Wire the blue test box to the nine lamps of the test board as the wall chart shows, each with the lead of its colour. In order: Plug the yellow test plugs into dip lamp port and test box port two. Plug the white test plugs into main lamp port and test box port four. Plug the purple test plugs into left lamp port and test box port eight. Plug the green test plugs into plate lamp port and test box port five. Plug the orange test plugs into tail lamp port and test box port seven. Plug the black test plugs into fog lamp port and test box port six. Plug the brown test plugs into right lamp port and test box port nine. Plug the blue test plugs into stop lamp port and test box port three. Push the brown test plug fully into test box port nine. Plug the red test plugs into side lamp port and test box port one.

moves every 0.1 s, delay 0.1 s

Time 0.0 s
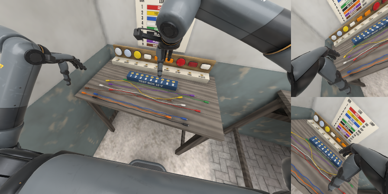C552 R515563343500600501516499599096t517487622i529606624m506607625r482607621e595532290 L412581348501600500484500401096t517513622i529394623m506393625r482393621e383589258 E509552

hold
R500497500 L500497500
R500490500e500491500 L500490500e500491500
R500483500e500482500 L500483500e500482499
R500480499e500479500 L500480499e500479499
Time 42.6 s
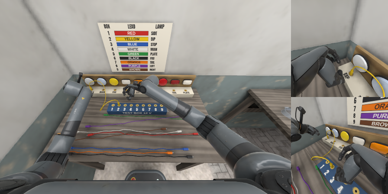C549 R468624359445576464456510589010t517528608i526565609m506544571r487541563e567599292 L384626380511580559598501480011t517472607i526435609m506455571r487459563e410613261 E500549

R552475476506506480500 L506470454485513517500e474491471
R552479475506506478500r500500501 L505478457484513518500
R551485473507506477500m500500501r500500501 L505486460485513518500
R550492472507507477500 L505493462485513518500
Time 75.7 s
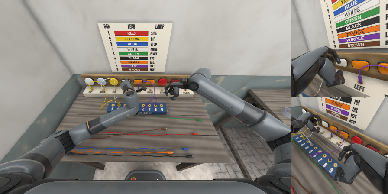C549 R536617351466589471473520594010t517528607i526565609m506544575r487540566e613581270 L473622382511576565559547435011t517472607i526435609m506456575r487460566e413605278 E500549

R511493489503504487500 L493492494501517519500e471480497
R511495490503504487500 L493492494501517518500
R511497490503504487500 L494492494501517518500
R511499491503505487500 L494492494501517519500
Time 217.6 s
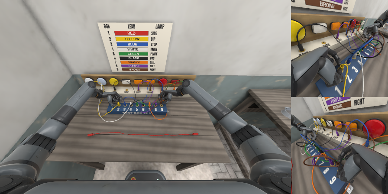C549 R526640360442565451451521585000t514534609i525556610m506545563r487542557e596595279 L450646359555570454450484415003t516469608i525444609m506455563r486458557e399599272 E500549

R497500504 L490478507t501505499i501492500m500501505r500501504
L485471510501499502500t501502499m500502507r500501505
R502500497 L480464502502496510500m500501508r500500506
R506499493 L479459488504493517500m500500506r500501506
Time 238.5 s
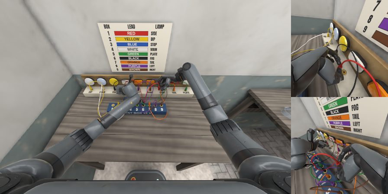C549 R521617373439565453450515585001t518534608i525558609m506545563r486543556e580599288 L459638392516573567599489488001t517465608i525442609m506454562r486457555e428609281 E500549

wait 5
L500499499
hold
hold
L500500501
L501500503502500499500
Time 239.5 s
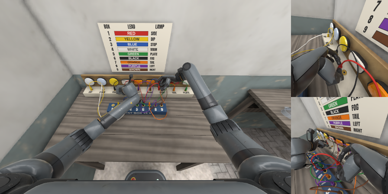C549 R522618373440565453450515585001t518534608i525558609m506545563r486543556e580599288 L459638392516573567599489488001t517465608i525442609m506454563r486457555e428609281 E500549

L502500505504500499500
L502502507505500498500
Rt502511495i499490494 L502502509506500498500
L501503509506500498500
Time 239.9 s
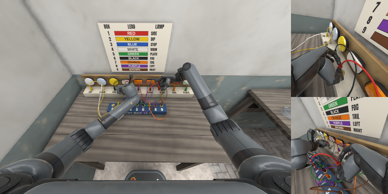C549 R522618373440565453450515585001t518534608i525558609m506545563r486543556e580599288 L460638394518569570598488487001t517465608i525442609m506454563r486457555e428609282 E500549

L502504508505501498500
L501505505503501499500
L500505503502500499500
L500505501
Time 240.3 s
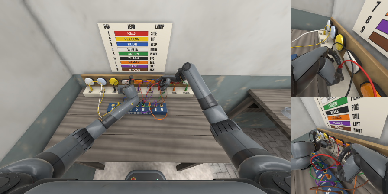C549 R522618373440565453450515585001t517534608i525558609m506545563r486543556e580599288 L460640398520563575598487485001t517465608i525442609m506454563r486457555e429609282 E500549

L501504500
L500504499
L500505499
L499506500
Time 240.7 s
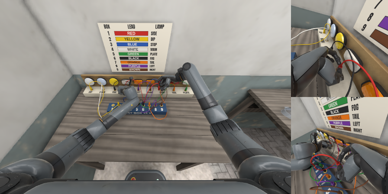C549 R522618373440565453450515585001t517534608i525558609m506545563r486543556e580599288 L460642398520563575598486485001t517465608i525442609m506454563r486457555e430609282 E500549

L499506500t502488495i499512492r500500501
L500505500t502485493i499514490
L500505500t503483491i499516489
Lt504481490i499518488
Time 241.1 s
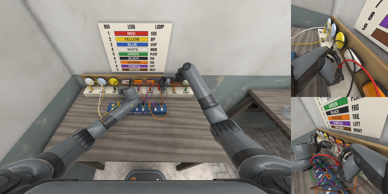C549 R522617373440565453450515585001t517534608i525558609m506545563r486543556e580599288 L460642398520562576598486485001t518466608i525442608m506454563r486457556e430609282 E500549

Lt504479488i499519486
Lt504478487i498520485
hold
hold
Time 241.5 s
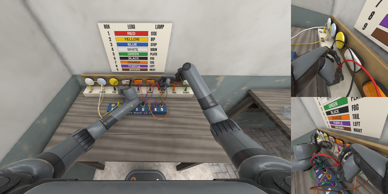C549 R521617373440565453450515585001t517534608i525558609m506545563r486543556e580599288 L460643398520562576598486485001t517466608i525442608m506454563r486457556e430609282 E500549

L499505500497500501500
L500505500495500502500
L500505500494499503500
L500506500494499503500
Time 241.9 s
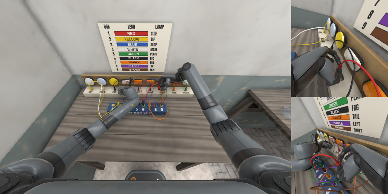C549 R521617373440565453450515585001t517534608i525558609m506545563r486543556e580599288 L460643398519565574598487486001t517466608i525442608m506454563r486457556e431609283 E500549

L500508500
L499511500
L499513499
L499514499
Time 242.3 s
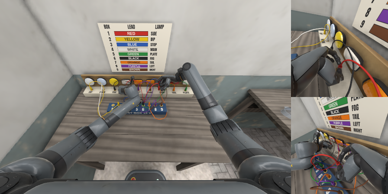C549 R521617373440565453450515585001t517534608i525558609m506545563r486543556e580599288 L460643399517568571599490487001t517466608i525442608m506454563r486457556e432608284 E500549

L500514500
L499514500
L497513501t504478487i499519487
L496513501
